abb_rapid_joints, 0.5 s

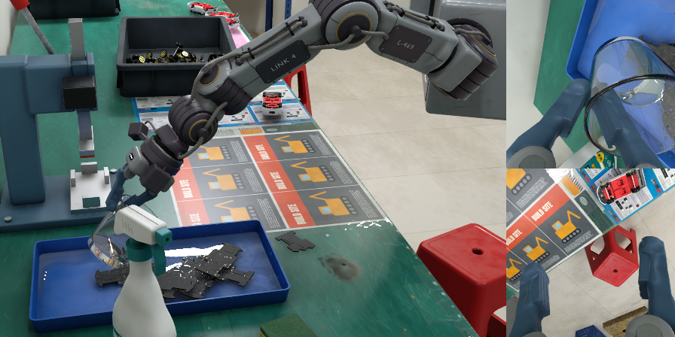R joints 155 0 4 75 8 -80 -4, 447 -211 361, 0 0 -100, 0 -100 0, 72. L joints 126 31 -1 75 13 -3 -102, 551 483 148, 60 32 -74, -65 -34 -68, 2. Torso joints 411. Base. Camera 198 1383 713, 14 -88 -46, -98 -17 3
T_ROB_R: MoveAbsJ [155.5,-0.3,3.9,75.4,7.7,-80.0,-3.9], vmax, fine, tool0;
T_ROB_R: g_MoveTo 72.0;
T_ROB_L: MoveAbsJ [126.2,31.4,-1.1,74.9,13.1,-2.7,-101.6], vmax, fine, tool0;
T_ROB_L: g_MoveTo 2.2;
Set_torso [411.0];
Set_base [0.0,0.0,0.0];

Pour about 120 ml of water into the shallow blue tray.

T_ROB_R: MoveAbsJ [155.4,-0.3,3.9,75.3,7.7,-80.1,-3.9], vmax, fine, tool0;
T_ROB_L: MoveAbsJ [126.3,31.4,-1.1,74.9,13.2,-2.8,-101.6], vmax, fine, tool0;
T_ROB_L: g_MoveTo 0.0;
Set_base [-0.3,0.1,0.0];
